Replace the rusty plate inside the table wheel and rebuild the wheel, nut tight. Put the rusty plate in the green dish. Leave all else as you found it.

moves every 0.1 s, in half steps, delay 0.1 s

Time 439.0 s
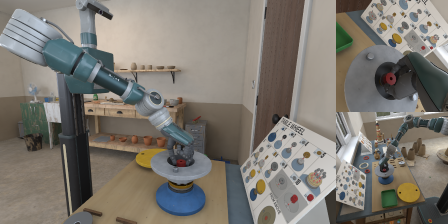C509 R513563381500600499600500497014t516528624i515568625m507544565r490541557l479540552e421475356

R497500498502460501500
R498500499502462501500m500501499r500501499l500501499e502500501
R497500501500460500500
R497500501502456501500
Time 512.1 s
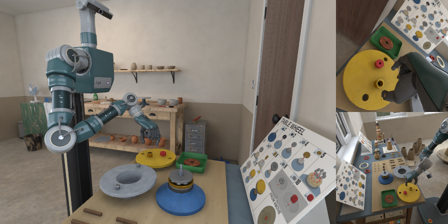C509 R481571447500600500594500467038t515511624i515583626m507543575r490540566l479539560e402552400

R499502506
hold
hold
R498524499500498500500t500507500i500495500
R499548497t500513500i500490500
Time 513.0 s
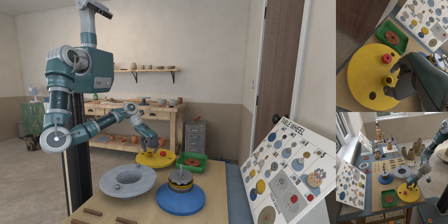C509 R480582447500600500595500468019t515524624i515572626m507543575r490540566l479539560e397553400

Rt500506500i500493500
Rt500502499i500494498m500500499
Rt501509497i502488496m500500497r500500498l500500498
Rt502516495i503482494r500500497l501500497
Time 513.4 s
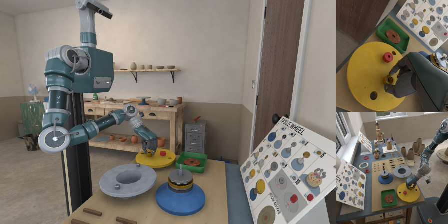C509 R480584447500600500595500468012t515527625i515565626m507543574r490540566l479539560e396553400

Rt502518494i503483494m500500497r500500497
Rt502519494i503482494m500500497r500500497l501501497
Rm500500497r500500497
R500486500t501518495m500500497r500500497l500500498
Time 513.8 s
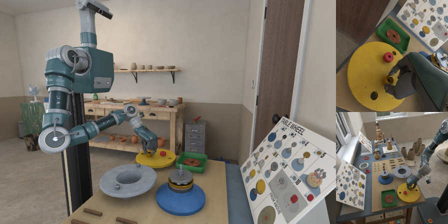C509 R480584447500600500595500468011t515528624i516564626m507544570r490540562l479540556e396553400

R501464498i502482494m500500497r500500497l500500498
R507438488e525492487
R515418472t502518495m500500497r500501497l500501498e535486477
R525410452e541478469
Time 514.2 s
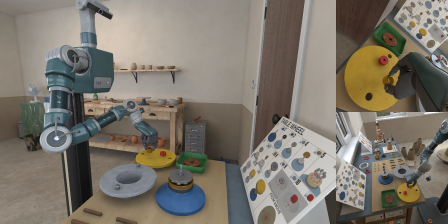C509 R481575446500600500595500468011t515528624i516563626m507544567r490540559l479540554e399552399

R530414441m500500497l500501498e539474463
R537432429
R543454416t503518495m500501498r500501499l500501499
R546472406
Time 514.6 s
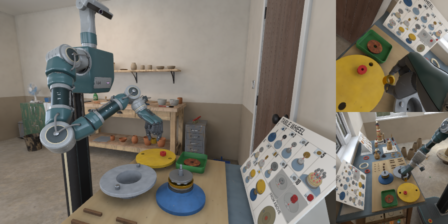C509 R488560432500600500595500468011t515528624i516563626m507544564r490541557l478541552e406547392

R547484402
R548490400r499501499
R549492401
R549492401
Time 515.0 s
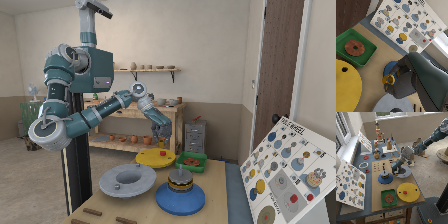C509 R498557412500600500595500468012t516527624i516563626m507545563r490542556l478542551e407541383

R548496403
R546500404
R545508405
R541512419
